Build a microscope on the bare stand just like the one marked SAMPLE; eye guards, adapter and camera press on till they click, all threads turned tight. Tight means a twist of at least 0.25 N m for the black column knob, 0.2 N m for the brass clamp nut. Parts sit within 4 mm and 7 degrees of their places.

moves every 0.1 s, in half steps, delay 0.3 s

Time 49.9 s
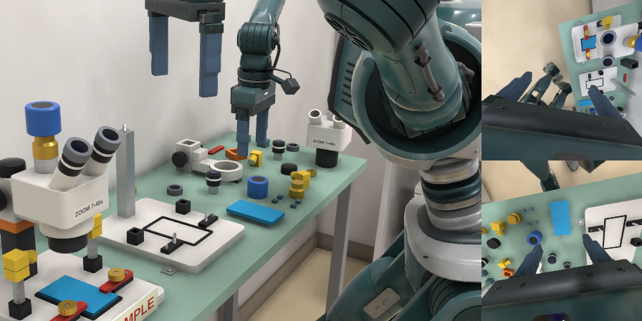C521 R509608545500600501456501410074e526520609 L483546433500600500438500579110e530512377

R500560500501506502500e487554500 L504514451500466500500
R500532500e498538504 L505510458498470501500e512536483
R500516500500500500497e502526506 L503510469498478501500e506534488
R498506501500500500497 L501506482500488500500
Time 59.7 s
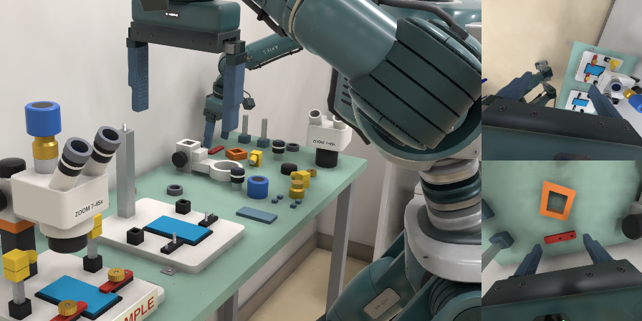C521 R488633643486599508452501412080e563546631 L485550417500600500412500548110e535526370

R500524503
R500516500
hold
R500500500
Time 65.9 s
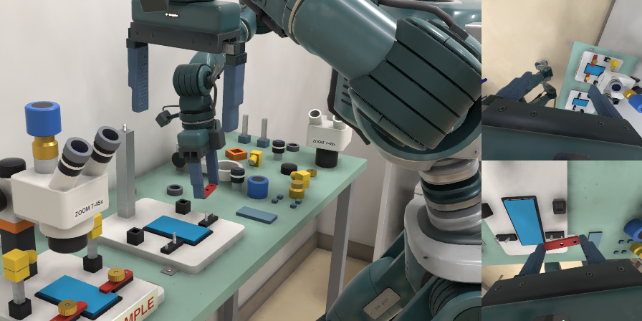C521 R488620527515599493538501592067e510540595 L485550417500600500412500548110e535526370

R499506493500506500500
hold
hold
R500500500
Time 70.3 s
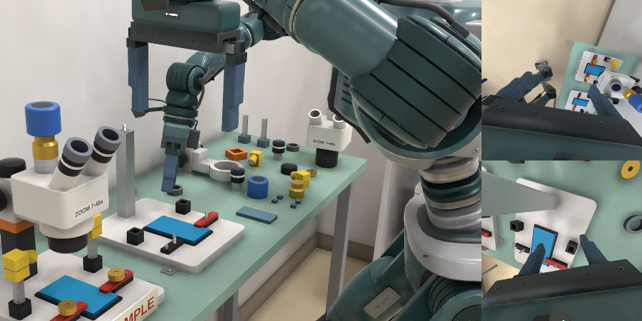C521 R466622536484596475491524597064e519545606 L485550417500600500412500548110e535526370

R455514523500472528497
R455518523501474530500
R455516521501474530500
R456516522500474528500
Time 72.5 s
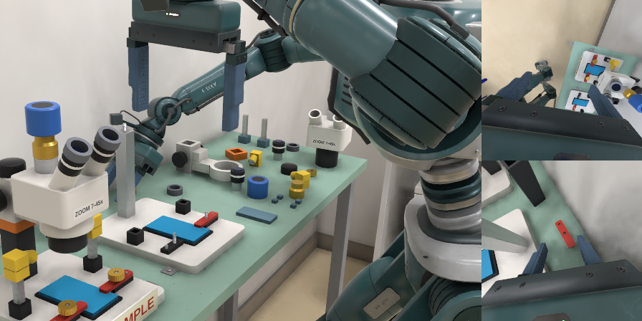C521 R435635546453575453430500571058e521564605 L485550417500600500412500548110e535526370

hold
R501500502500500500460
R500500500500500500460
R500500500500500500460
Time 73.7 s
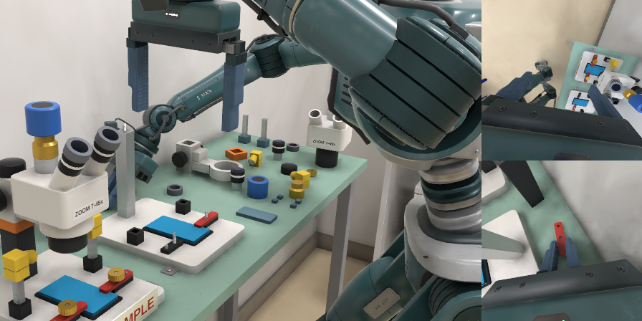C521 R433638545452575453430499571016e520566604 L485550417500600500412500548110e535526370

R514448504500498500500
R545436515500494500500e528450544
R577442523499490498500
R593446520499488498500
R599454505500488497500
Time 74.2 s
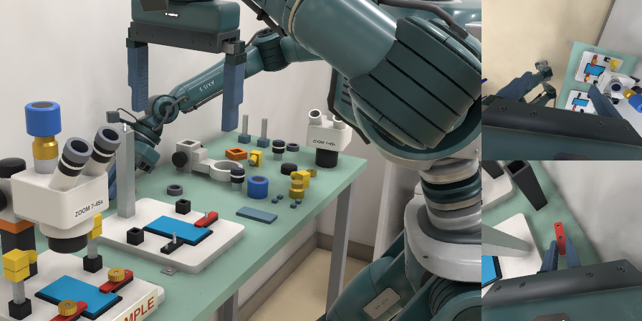C521 R437629546453575453428499570016e523559609 L485550417500600500412500548110e535526370

R594470471502488499500
R584486438500488500500
R567498411499488498500
R548500400499488498500
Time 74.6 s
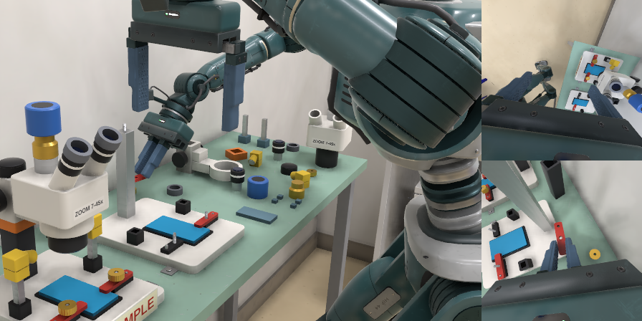C521 R457620547457575449423500564016e535552620 L485550417500600500412500548110e535526370

R539502392499488498500
R533500394500488500500e447516456
R532500393500488500500e444518450
R532500395499488498500e448522447
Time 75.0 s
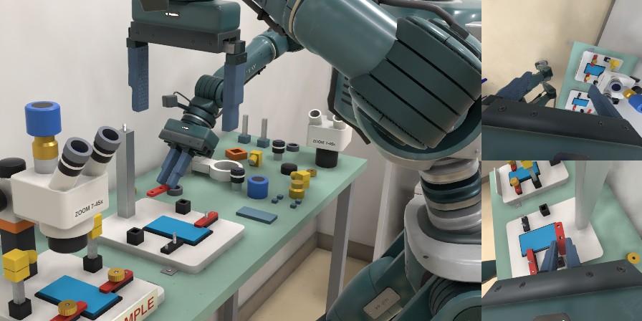C521 R469619527463575445418500557016e530554616 L485550417500600500412500548110e535526370

R525506419497492500500e462524456
R518512445498494501500
R508510471
R504506486
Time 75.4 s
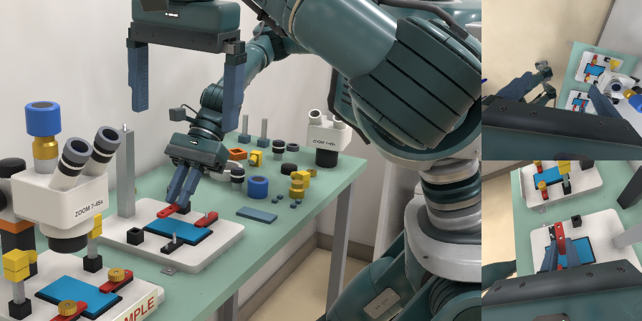C521 R475620506467575442414501550016e519558606 L485550417500600500412500548110e535526370

hold
hold
R500500500
hold
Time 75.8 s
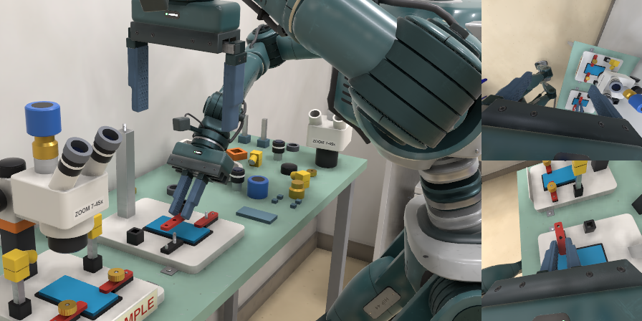C521 R477621502468574442413501549016e518560603 L485550417500600500412500548110e535526370

hold
R500514500
R500528500502500499500
R500532500
R500524500
R501514502
hold
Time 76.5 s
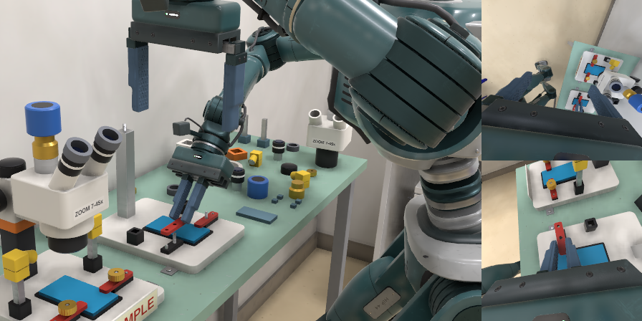C521 R477625502468575442413501549016e518563602 L485550417500600500412500548110e535526370

hold
hold
R500508500
R500514500
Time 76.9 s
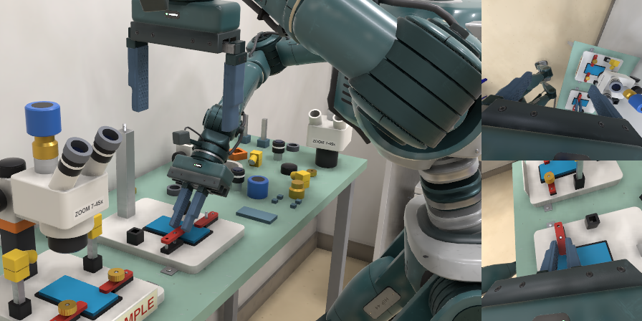C521 R477628502468575442413501549016e518564602 L485550417500600500412500548110e535526370

R499518498
R499518498
R500512500
hold
hold
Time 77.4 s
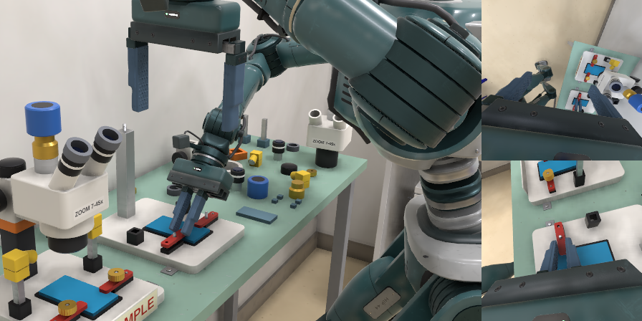C521 R477630502468575442413501549016e518566601 L485550417500600500412500548110e535526370

R500504500500500500511
hold
R500500500
hold
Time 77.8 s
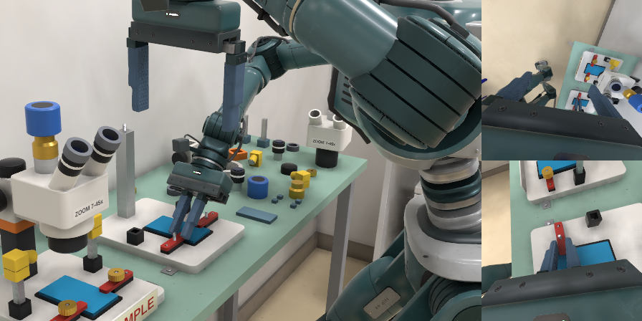C521 R477631502468575442413501549016e518567601 L485550417500600500412500548110e535526370

hold
hold
R505478506500502497500e498478507
R512458516503504495503
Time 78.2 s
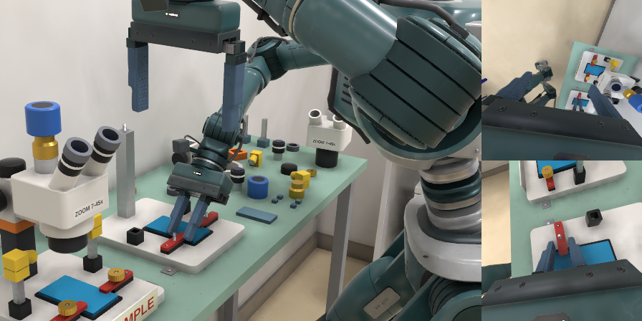C521 R477631502468575442413501549027e518567601 L485550417500600500412500548110e535526370

R531458545507508487500
R549474574512512480500
R561482589516514475500e545454556
R565482591517514473500e547454549
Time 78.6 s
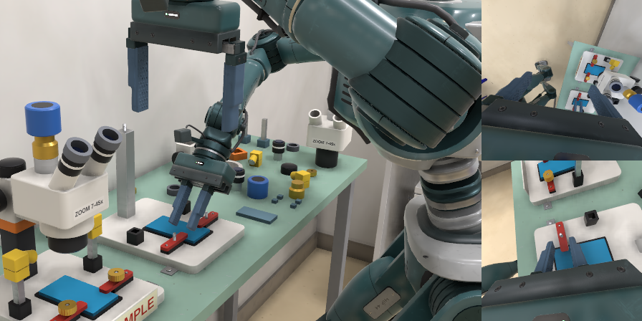C521 R480625506470578445415503552030e520561605 L485550417500600500412500548110e535526370

R564482590516514472500e553454550
R562482591516514472504
R564482593516514475500
R565482591516516475500
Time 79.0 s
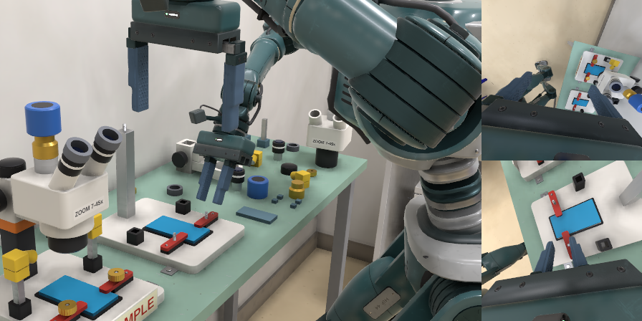C521 R492621525479588457422512561030e530551616 L485550417500600500412500548110e535526370

R565488591517516473500
R564492593517516473500
R565500594518516475500e572488527
R565508594521516475504e571492522
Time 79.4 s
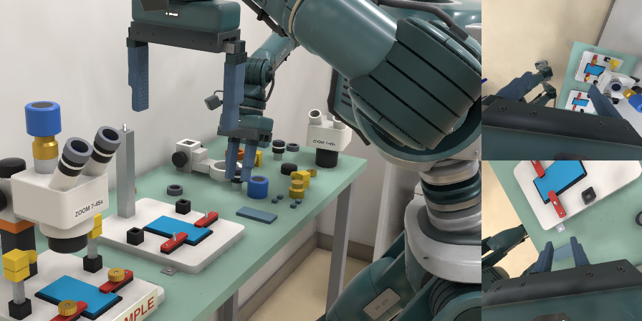C521 R505617545492595469432517572034e545547626 L485550417500600500412500548110e535526370

R564516593523516477500e571500518
R562520591522516480500e572506514
R562522594522516480500e572506509
R561524592522516480500
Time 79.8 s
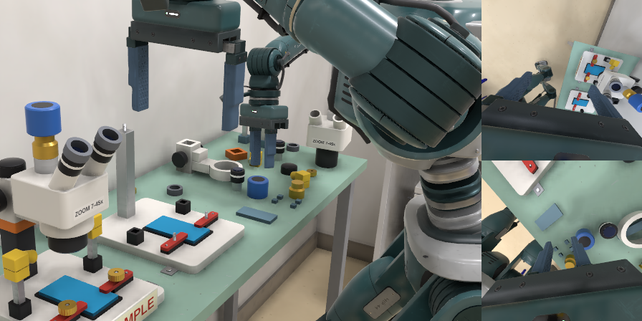C521 R519618564506598483445517581038e561545631 L485550417500600500412500548110e535526370

R562524591523518481500
R561524589523518481500
R562524591522516480503
R560524585521514481500
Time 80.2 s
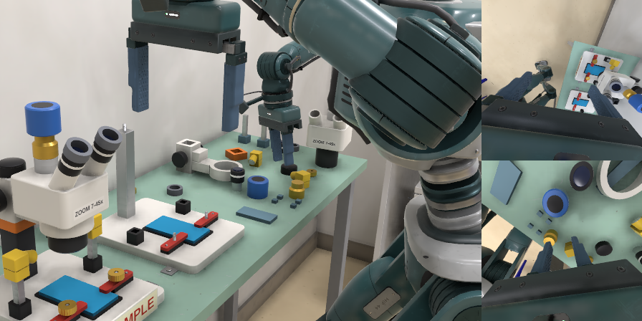C521 R532623584518598497457510590038e577547632 L485550417500600500412500548110e535526370

R547524565517512486500
R534526542511508491500
R516518520505504496500
R507510509
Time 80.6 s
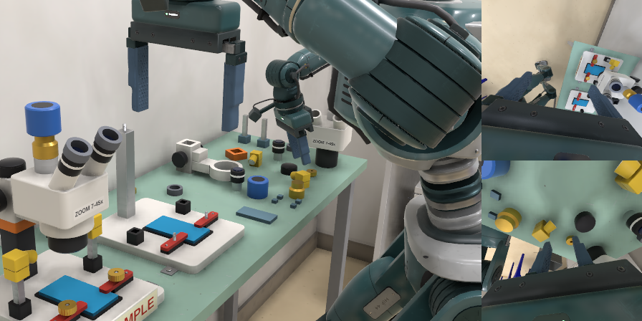C521 R544628601531595509468501595041e588547631 L485550417500600500412500548110e535526370

R502504503502500499500
hold
hold
R500500500
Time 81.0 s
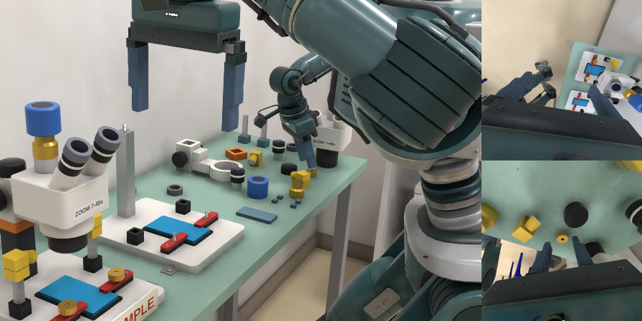C521 R547631604533594511470500595041e589547631 L485550417500600500412500548110e535526370

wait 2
R504514502
R508526504
R511532504
R510530503
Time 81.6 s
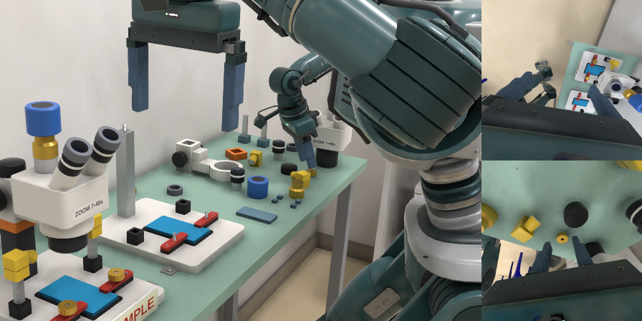C521 R547632604533594511470500595041e588547631 L485550417500600500412500548110e535526370

R507518502
hold
hold
R500500500500500500460
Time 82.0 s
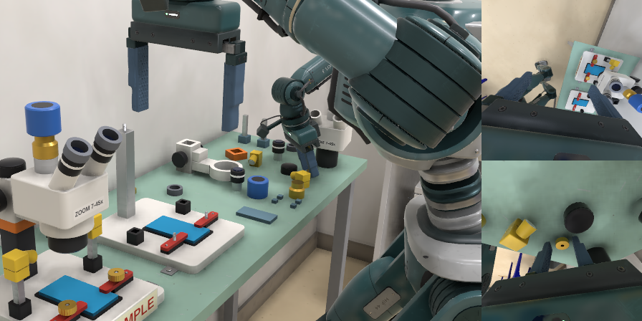C521 R549638605533594511470500595041e587548631 L485550417500600500412500548110e535526370

hold
hold
hold
hold
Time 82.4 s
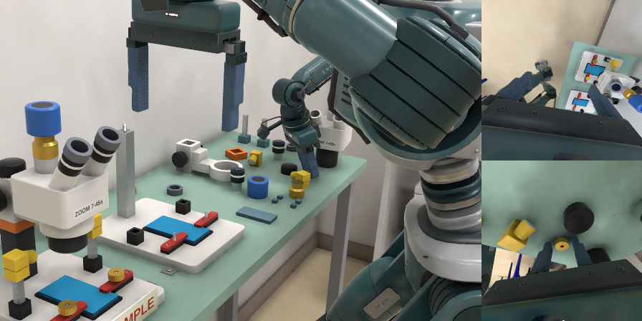C521 R549638605533594511470500595030e587548631 L485550417500600500412500548110e535526370

hold
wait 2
R498474497500498500500
R493446491500496500500
R476432473500486503500
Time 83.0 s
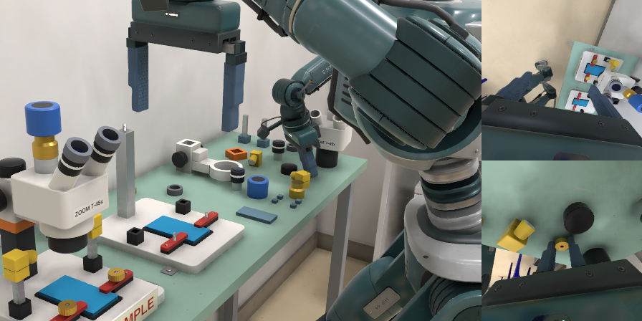C521 R549638605533594511470500595025e587548631 L485550417500600500412500548110e535526370

R457432452498476504500
R446446436497472502500
R440462425498470501500e387494506
R440480418500468500500e359490497
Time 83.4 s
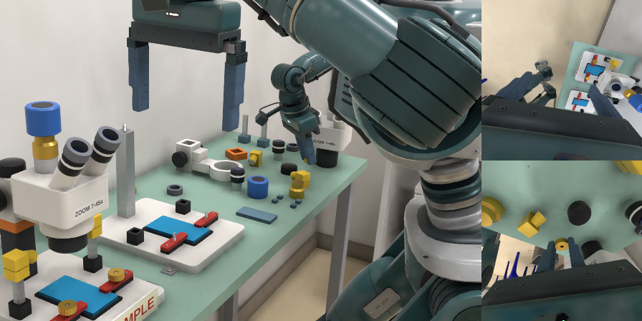C521 R544625600530595513460500592025e586547632 L485550417500600500412500548110e535526370

R439492413500468500500e349488480
R440500412500470500500
R439500411500472500500
R439500413500472500500
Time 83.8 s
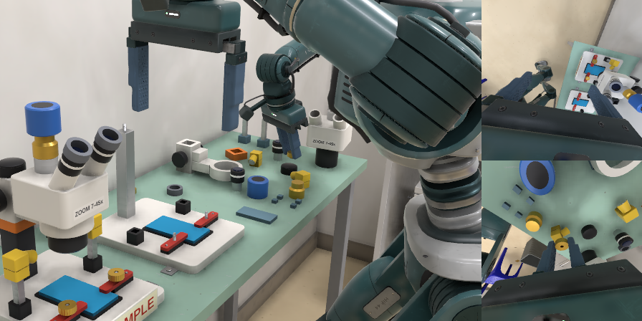C521 R531620582526595519441500581025e559545630 L485551417500600500412500548110e535526370

R437500412500470500500
R440500412500470500500
R439500411500470500500
R438500409500470500500e413500411
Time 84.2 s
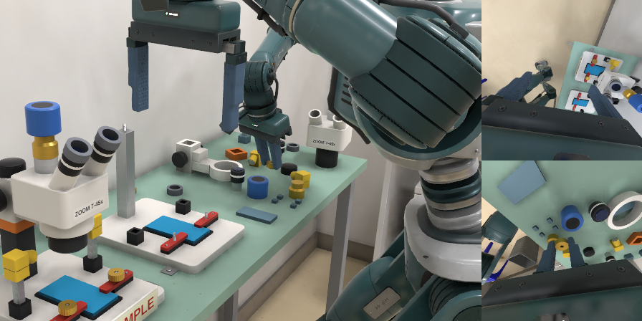C521 R518620563521594525425500566025e531546618 L485550417500600500412500548110e535526370

R439500411500470500500e426498411
R436500410500470500500e435498406
R437500412500470500500
R437500412498470501500
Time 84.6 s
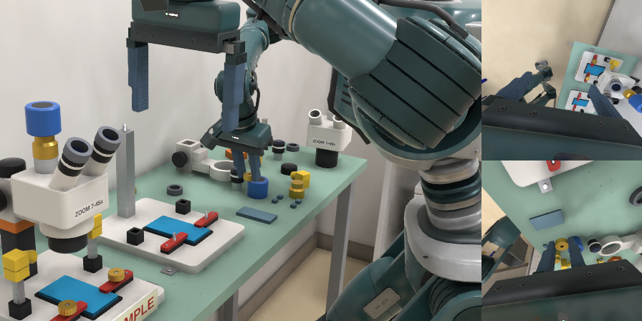C521 R505620544516594530412500548025e512546598 L485550417500600500412500548110e535526370

R439500411498470501500
R439500411500470500500
R437500412501470502500
R436500410501468502500
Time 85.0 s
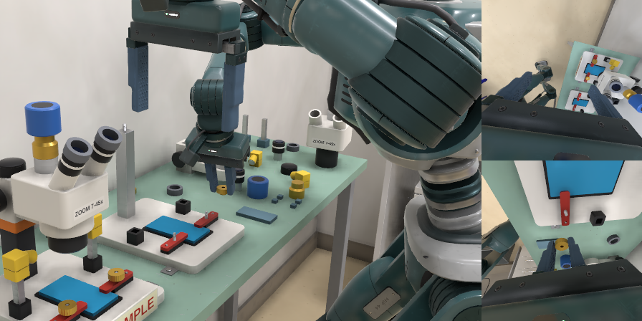C521 R492620525509594532404500528025e502547578 L485550417500600500412500548110e535526370

R440502415500470500500
R454506432498478501500
R467512455498484501500
R480510478
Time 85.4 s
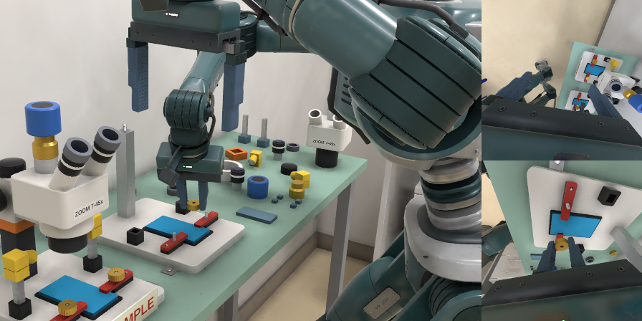C521 R480620506502594535400500506025e499548557 L485550417500600500412500548110e535526370

R490506490500496500500
hold
hold
R500500500
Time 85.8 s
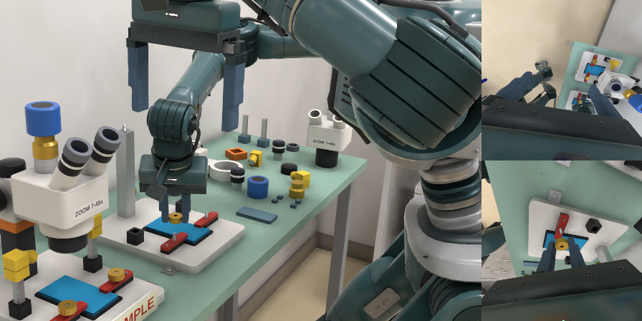C521 R475622499499594535400500498025e499550549 L485550417500600500412500548110e535526370

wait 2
R502514499
R502528499
R500530500
R498524501
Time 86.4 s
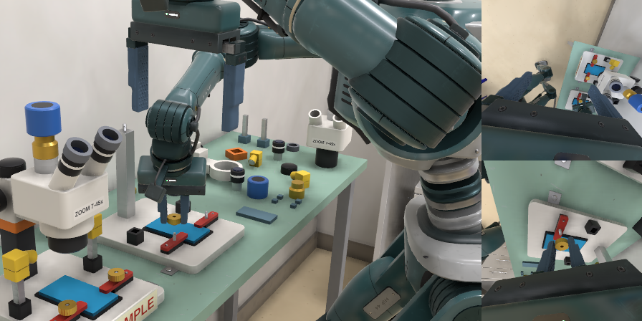C521 R475623499499594534400500498025e499551549 L485550417500600500412500548110e535526370

R500514500
hold
hold
hold
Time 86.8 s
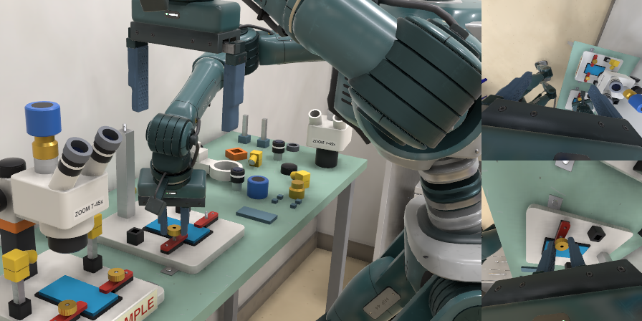C521 R475628499499594535400500498025e500553548 L485550417500600500412500548110e535526370

R500506500
R500510500
hold
hold
hold
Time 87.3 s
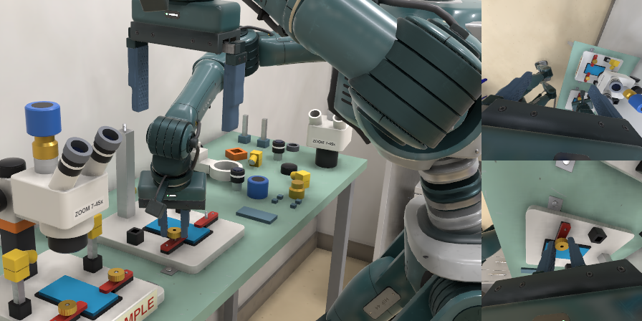C521 R475629499499594535400500498025e500554547 L485550417500600500412500548110e535526370

R498504501498500501510
hold
hold
hold
R500500500496488498500
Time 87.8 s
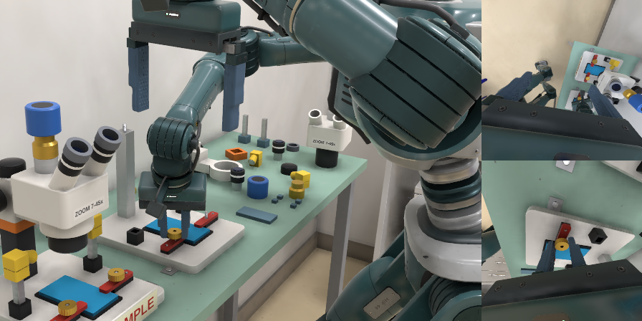C521 R475629499499594534400500498035e500554548 L485550417500600500412500548110e535526370

R500502500488468494500
R498502501478448492500
R498502501472430487500
R500500500466418483500
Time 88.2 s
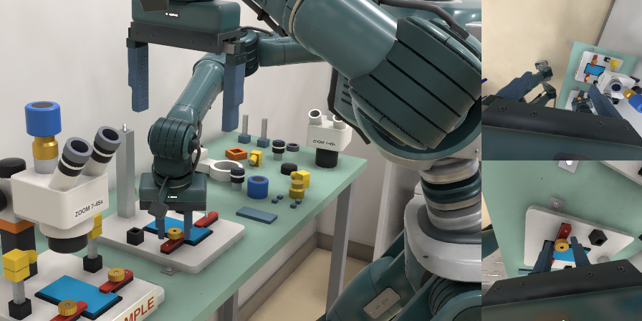C521 R475630499497595530401501487035e499554550 L485550417500600500412500548110e535526370

R502500499466414483500
R502500499474412487500
R500502500487408493500
R502500499498406497500
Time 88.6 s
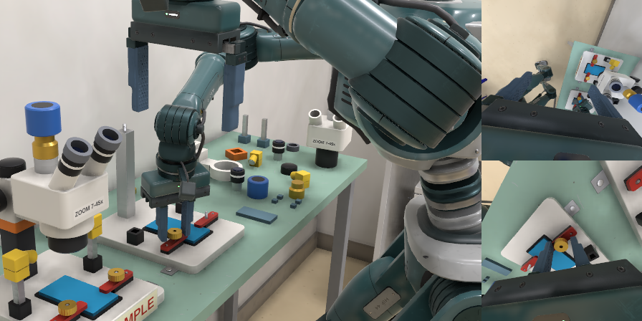C521 R475630499497600506423502436035e500554564 L485550417500600500412500548110e535526370

R500500500502406499500
R500500500500406500500
R498500501500406500500
R500500500500406500500
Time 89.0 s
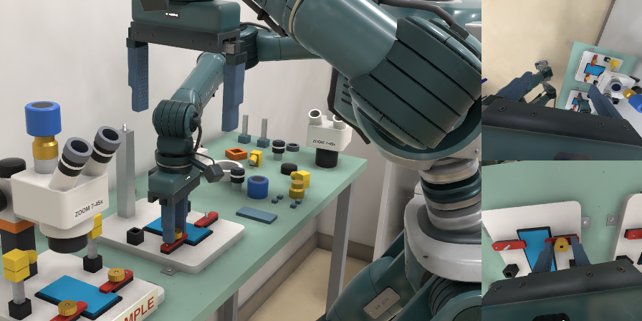C521 R475630499500600500481500402035e500554567 L485550417500600500412500548110e535526370

R500500500500406500500
R500500500500414500500
R500500500500428500500
R500500500500452500500
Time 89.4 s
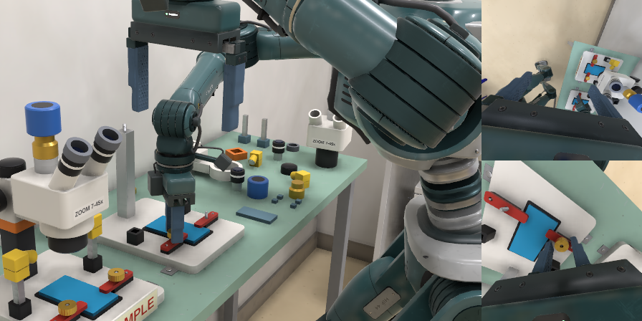C521 R475630499500600500548500412035e500554567 L485550417500600500412500548110e535526370

R500500500500478500500
hold
hold
R500500500500500500465
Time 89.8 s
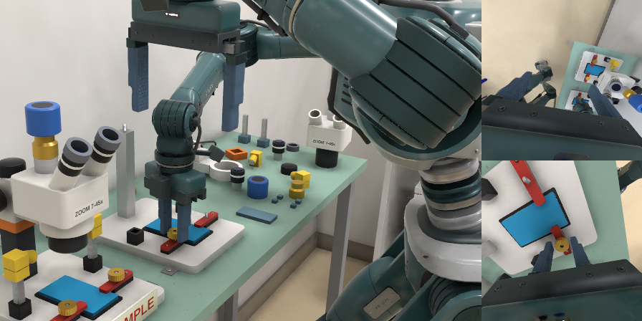C521 R475630499500600500576500435035e500553567 L485550417500600500412500548110e535526370

hold
hold
hold
R500500500500508500500
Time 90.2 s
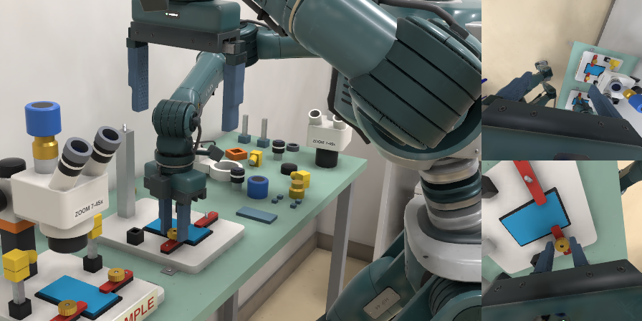C521 R475630499500600500576500435026e500553567 L485550417500600500412500548110e535526370

R500500500500548500500
R500500500500592500500
R500500500500612500500
R500500500500616500500
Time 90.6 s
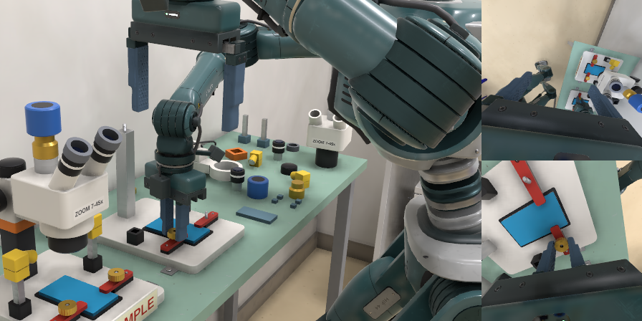C521 R475630499500600500566500425025e500554567 L485550417500600500412500548110e535526370

R500500500500618500500
R500500500500618500500
R500500500500618500500
R500500500500616500500e500500500
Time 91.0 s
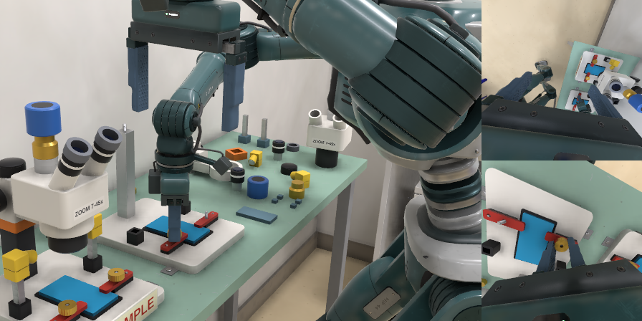C521 R475630499500600500489500401025e500555567 L485550417500600500412500548110e535526370

R500500500500618500500
R500500500500618500500
R500500500500618500500
R500500500500616500500
